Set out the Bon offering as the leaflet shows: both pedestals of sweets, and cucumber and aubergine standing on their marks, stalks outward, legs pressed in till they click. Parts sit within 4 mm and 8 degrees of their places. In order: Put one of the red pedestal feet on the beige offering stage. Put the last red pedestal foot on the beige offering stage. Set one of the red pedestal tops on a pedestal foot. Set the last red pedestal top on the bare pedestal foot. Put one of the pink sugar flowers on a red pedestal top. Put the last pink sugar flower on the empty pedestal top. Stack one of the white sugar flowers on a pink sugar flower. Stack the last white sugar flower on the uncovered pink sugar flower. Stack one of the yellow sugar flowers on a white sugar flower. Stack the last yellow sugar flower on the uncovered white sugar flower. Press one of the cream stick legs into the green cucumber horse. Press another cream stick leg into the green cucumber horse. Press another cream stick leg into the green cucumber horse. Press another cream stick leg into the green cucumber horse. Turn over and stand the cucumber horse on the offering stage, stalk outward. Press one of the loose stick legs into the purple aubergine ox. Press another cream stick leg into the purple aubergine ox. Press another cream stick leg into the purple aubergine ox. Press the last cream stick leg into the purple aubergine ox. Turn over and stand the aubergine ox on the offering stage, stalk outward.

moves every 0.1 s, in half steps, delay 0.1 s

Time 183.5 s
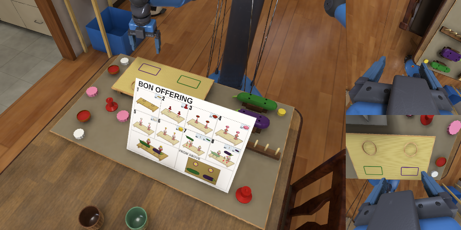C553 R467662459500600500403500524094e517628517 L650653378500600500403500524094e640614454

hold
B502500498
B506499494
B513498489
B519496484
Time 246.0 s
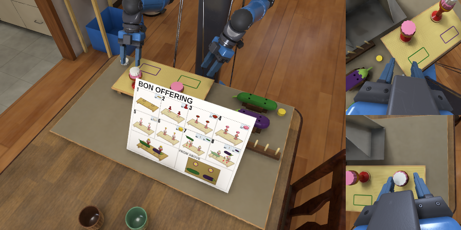C553 R447673451486587453404500528055e486649548 L528675438452586483467500594046e595642516

R412520543508518498500
R433554535508518498500
R458578524506514499500
R479574512504510500500
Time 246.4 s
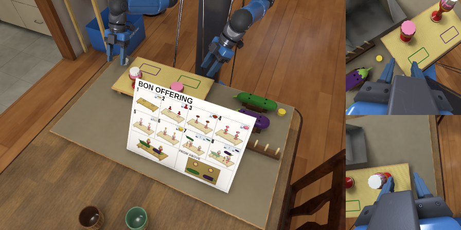C553 R430682460483590460409501541055e490650542 L528675438452586483467500594046e595642516

R494554506
R501528502
R501510502
R500502500500502500500
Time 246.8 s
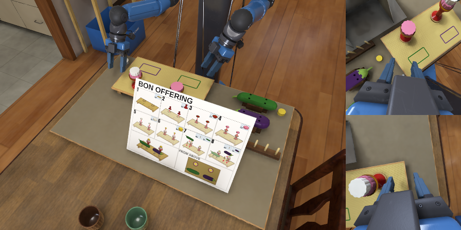C553 R430690460482591462410500543055e491649543 L528675438452586483467500594046e595642516

hold
hold
R500498500
R500488500e499492498 L500490500e500492500
R500474500e499474498 L500474500e500474500
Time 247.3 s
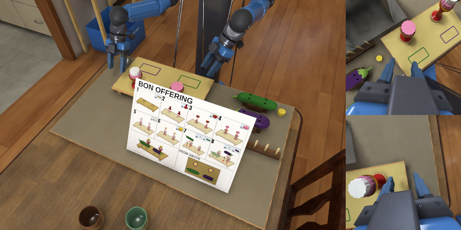C553 R430690460482591462410500544055e491649543 L528675438452586483467500594046e595642516

R500460500e499462498 L500458500e499462498
R500450500e499460498 L500450500e499460498
R500452500e499460498 L500452500e499462498
R500458500e499460498 L500458500e499460498
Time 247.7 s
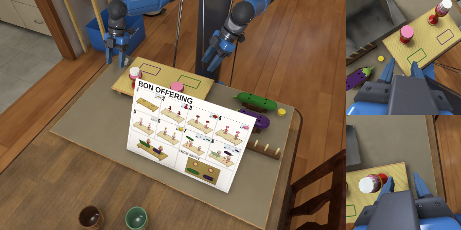C553 R430681460482591462410500544055e491642543 L528666438452586483467500594046e595635515

R500462500e500460500 L500462500e500460500
R500468500e500460500 L500468500e501458502
R501484502e501470502 L500484500e502470503
hold
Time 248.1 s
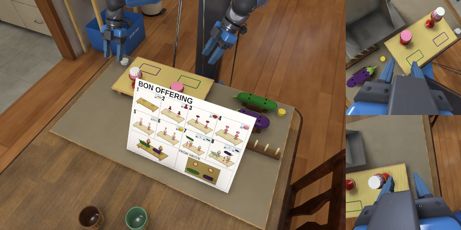C553 R430673460482591462410500544055e491633543 L528657438452586483467500594046e595626515

hold
hold
L500498500
hold
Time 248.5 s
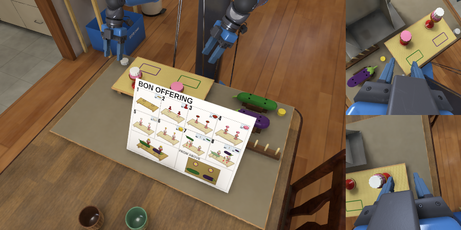C553 R430673460482591462410500544055e491632543 L528657438452586483467500594046e595625516

B498504500
B493511500
B487520500
B483528500
R508494502501500502500 B481533499
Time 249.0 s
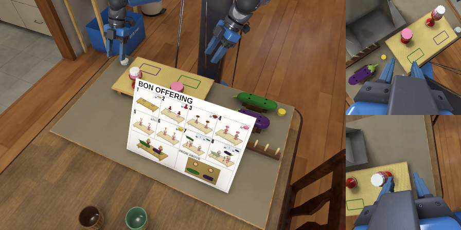C553 R434673461482591462410501544055e496632544 L533657438453587483467500594046e600625516

B480534499
B481532500
B483528500
B488521500
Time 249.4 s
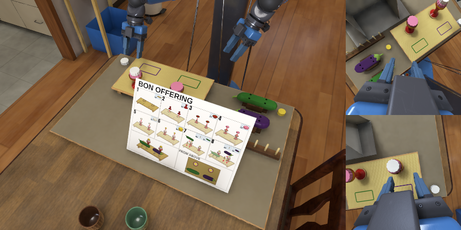C553 R453672463481591462410500544055e513632545 L551657440452586483467500594046e617625517

B493511500
hold
R495502498
hold
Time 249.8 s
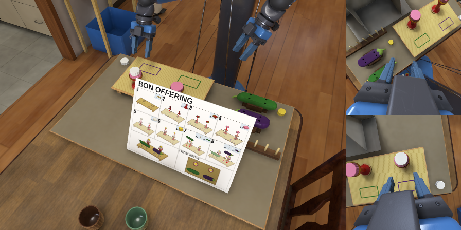C553 R459672463481591462410500544055e520632546 L558657441452586483467500594046e624625518

hold
hold
hold
hold
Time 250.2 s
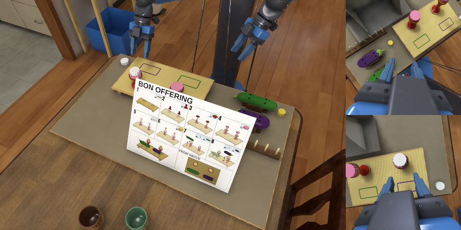C553 R459672463482591462410500544055e520632546 L557657441452586483467500594046e624625518

hold
hold
R483514519503500498503 L512514484501504497500
R469530538507500496500 L527530466501510493500
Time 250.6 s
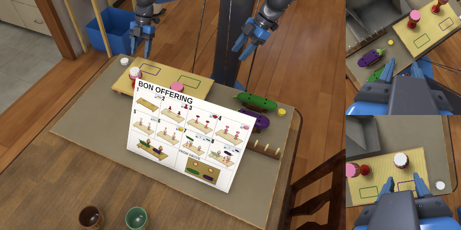C553 R459672463482591462410500544055e520632546 L557657441452586483467500594046e624625518

R457542554509500495500 L539544451501516490500
R448550566511500496500 L548554439502518487500
R443554571513500495500 L551558435501518486500
R442554572513500495500 L553558438500520484500
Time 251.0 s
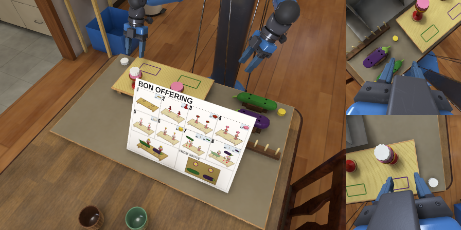C553 R450681475485594468410500544058e522632541 L565666430457589489477501597046e612629512

R443554574513500495500 L561560445500520484500
R444554573513500495500 L569560455501520486500
R444554573513502495500 L575560467501520486500
R446554567513502495500 L580560476500520484500
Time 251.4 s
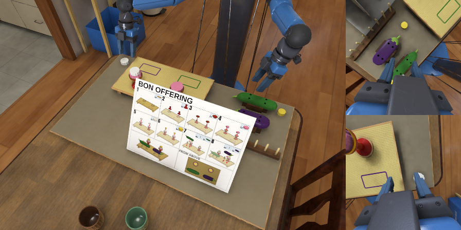C553 R437693490490597476410501543058e517634534 L579680418465594496493502600046e605633500

R462552547511500496500 L583558485500520484500
R481544524508500498500 L584556490500520484500
R493526508 L583558492500518484500
L578558493499518487500
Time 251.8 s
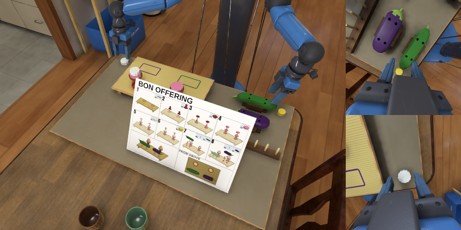C553 R429705501493598483410501544058e509634531 L597693414475597501508501600046e603634493

L554552495500514488500
L527544499500508491500
L509526500
hold
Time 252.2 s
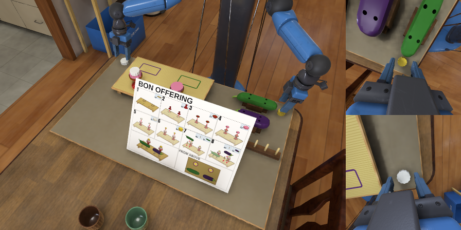C553 R429706501493598484410501544058e509634531 L609704413482598504519500598046e603634488

hold
hold
hold
hold
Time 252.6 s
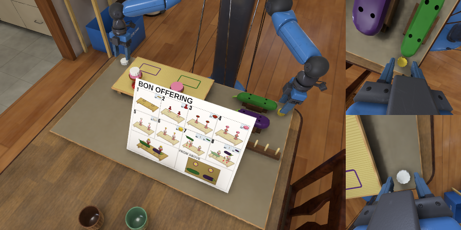C553 R429706501493598484410501544058e509634531 L609705413483598503519500598046e603634488

hold
R503516501
R503534501
R503536501
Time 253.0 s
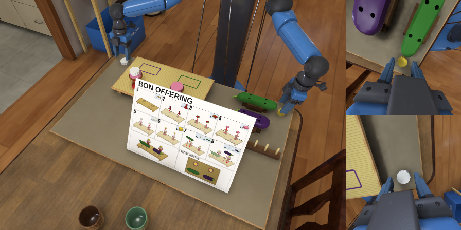C553 R429707501493598484410501544058e509634531 L609705413483598503519500598046e603634488

R503530501501500502500
R501518502
hold
hold
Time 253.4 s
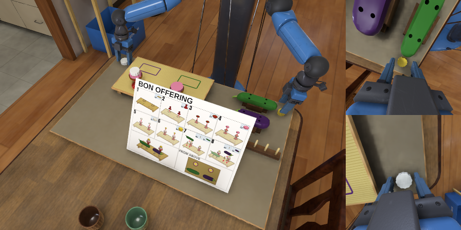C553 R429714501492599485410500544058e508634531 L609705413483599503519500598046e603634488

R500498500500500500480
hold
hold
hold
hold
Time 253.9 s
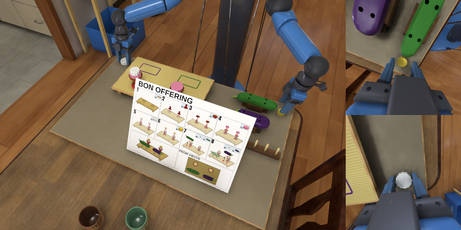C553 R429714501492598485410500544043e508634531 L609705413483598503519500598046e603634488

hold
hold
R500500500500500500496
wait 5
R502472499
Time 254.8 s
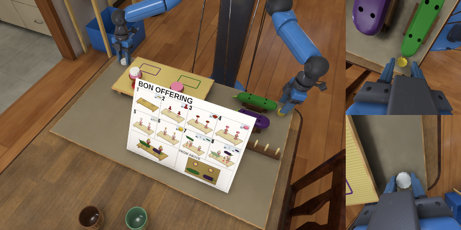C553 R429714501492599485410500544040e508634531 L609705413483598503519500598046e603634488

R506446494
R523438476
R543440455
R559450437499498498500
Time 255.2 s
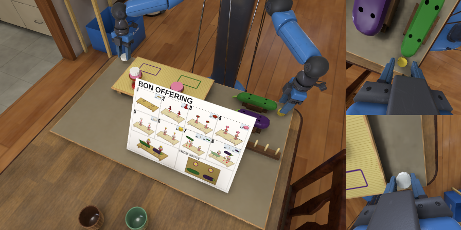C553 R433703497492599485410499544040e511634532 L609705413483599503519500598046e603634488

R567464428
R568472425
R568474425
R568474425499498498500
